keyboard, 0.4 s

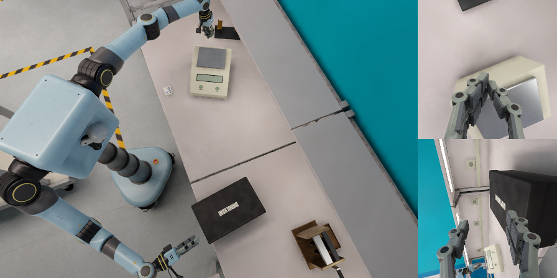R -65 1091 -114, 84 22 50, -19 98 -11, 57. L -1 1115 1016, 18 98 -1, 86 -16 -48, 0. Camera 2103, -1 95 31, 100 1 0

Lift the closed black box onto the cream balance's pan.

R> f12 L> f12
